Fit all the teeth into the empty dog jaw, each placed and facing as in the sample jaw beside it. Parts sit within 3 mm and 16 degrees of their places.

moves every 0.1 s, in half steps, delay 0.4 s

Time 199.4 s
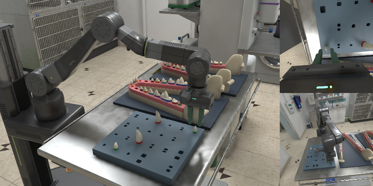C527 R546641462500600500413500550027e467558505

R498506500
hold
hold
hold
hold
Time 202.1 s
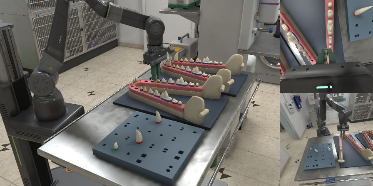C527 R509626536500600499446500416013e428523539

R456514577500452502500
R469510554502466500500
R481504533502480500500
R490502512
R497500503
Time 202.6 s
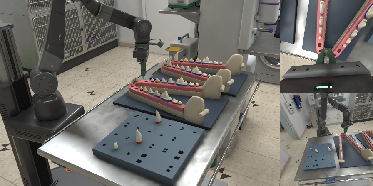C527 R496631562500600499497499400013e420521547

hold
hold
hold
hold
R499498496
hold
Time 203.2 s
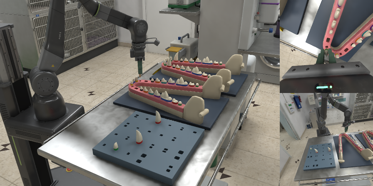C527 R494632567500600500506500400013e419521549

hold
R498500498
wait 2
R498512498
R498526498
R500530498
R500528498
R498526498
R498522498
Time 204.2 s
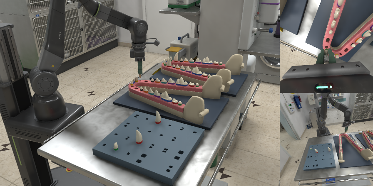C527 R493634567500600500506500400013e421521549

R500514498
R498508498
R498504498
hold
hold
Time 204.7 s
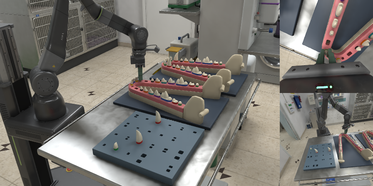C527 R494641567500600500506500400012e424523551

R498502498500500500510
R498502498500500500509
hold
hold
hold
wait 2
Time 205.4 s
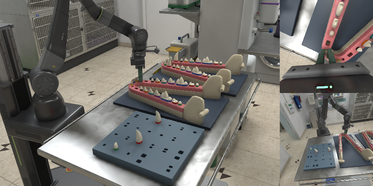C527 R493642567500600500506500400022e425523551

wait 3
R500476498
R499454496
R495450485500506500500
R493458469500514500506
R490472439500528500500
R486488411500542500500
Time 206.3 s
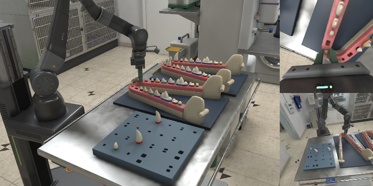C527 R494639567500600500506500400021e422522550

R483502389500554500500
R483514377500560500500
R481520371500562500500
R481526371498562500500
R481528371498562500500
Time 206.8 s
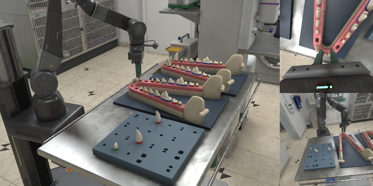C527 R491631551500600500480500402027e416518541

R481530371498562500500
R481528369498564500500
R481524369498564500500
R481518371498562500500
R481514371498562500500
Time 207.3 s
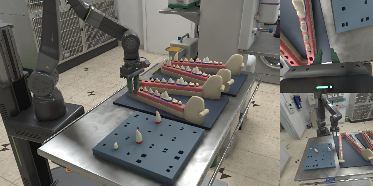C527 R486638516500600501429500430027e418519530

R481508371498562500500
R481504371498562500500
R481498371498562498500
R482494373498562500500
R484490383498556500500
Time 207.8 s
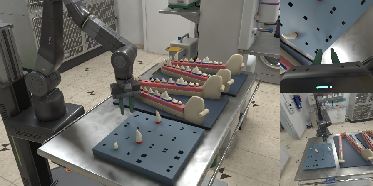C527 R480643481500600501402500482027e423522516

R486490401498548500500
R491490430498534500500
R493492461498520500500
R497494484498510500500
R497498497
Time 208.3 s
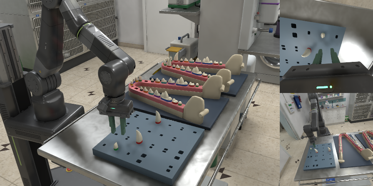C527 R474642448500600501407500537027e426526501

hold
hold
hold
hold
R499498504
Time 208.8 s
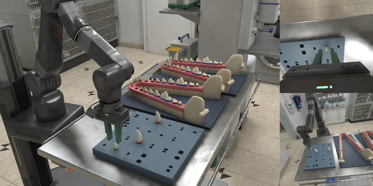C527 R473641440500600500413500550027e426528498

R499498506
hold
hold
hold
R498520500
R496540501
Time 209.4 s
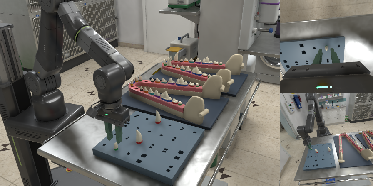C527 R473641440500600500413500550027e426527498

R498540502
R498528502500500498473
R498516502
R498506500
hold
hold
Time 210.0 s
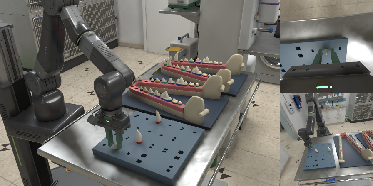C527 R473649440500600500413500550027e429530495

hold
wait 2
R498474502
R499454504
R500456516500496500500
R501470533500492500500
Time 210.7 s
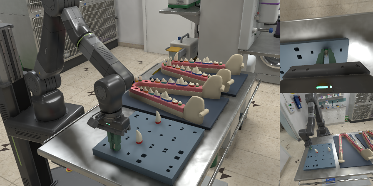C527 R473650440500600500413500550013e430530495

R503482559500486500500
R505490585500478500500
R508496609500472500500
R509498621500470500500
R507498625502470500500
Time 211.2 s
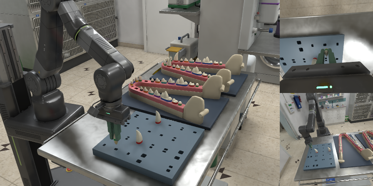C527 R474641447500600500410500544013e425526502

R508496627502468500500
R508494627502468500500
R507492625502468500500
R507488625502468500500
R508484627502470500500
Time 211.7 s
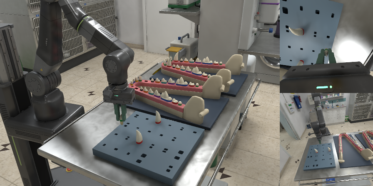C527 R477641479500600499402500518013e420520518

R508480627500470500500
R509478625502468500500
R509478625502468500500
R509478623502468500500
R509482613502472500500
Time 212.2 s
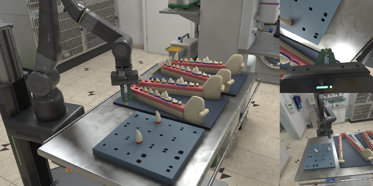C527 R480637514500600499401500488013e413517531

R507486597502476502500
R507490568502482502500
R503494540502490500500
R502496518
hold
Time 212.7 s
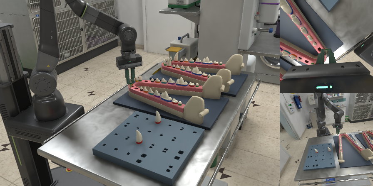C527 R483632545500600500408500461013e410517539

R500500500500500500500
hold
R498502498
R499514496
R499526496
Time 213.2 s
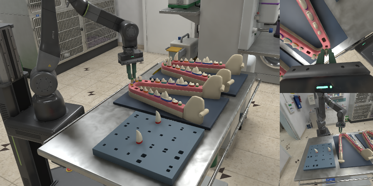C527 R484632551500600500410500457013e411517541

R500530498
R498526500
R498524498
R498522498
R500516500
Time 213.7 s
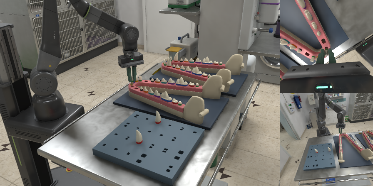C527 R484636550500600500410500457013e414518542

R500510500
hold
hold
R498502498500500500510
R498502498500500500508
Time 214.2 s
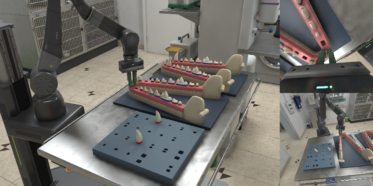C527 R484642550500600500410500457013e417519543

hold
hold
hold
hold
hold
hold
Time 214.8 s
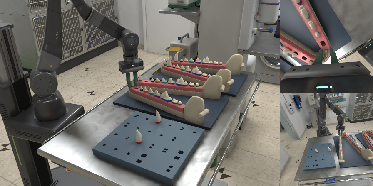C527 R484642550500600500410500457023e417519543

hold
hold
R499498496
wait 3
R498490498
R500480498
R504472489500504500500
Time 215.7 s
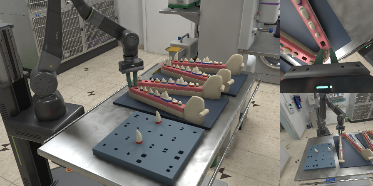C527 R484642550500600500410500457021e417519543

R511470475500510500512
R520470451500520500500
R529472430500528500500
R538480412500536500500
R542488403500540500500
R543496398500542500500
